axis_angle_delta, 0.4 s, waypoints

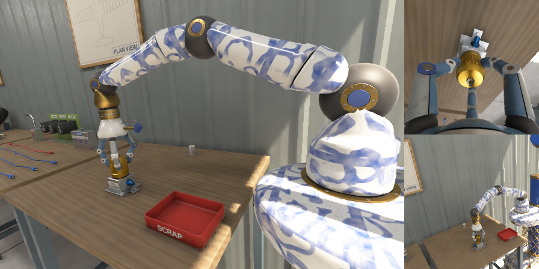R 670 69 946, 0 0 -100, 22 98 0, 46, tips 0 -31 146, 24 13 146, -30 18 146. Base. Camera 131 444 1171, 48 -84 -25, -87 -48 -8

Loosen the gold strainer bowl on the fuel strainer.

position: -0.1 -0.3 0.2; rotation: 0.01 0.00 1.00 52.6; gripper: 3.2; thumb: 0.0 3.4 -1.7; index: -4.0 -2.0 -2.8; middle: 3.9 -2.7 -2.6
base: 0.0 0.0 0.0
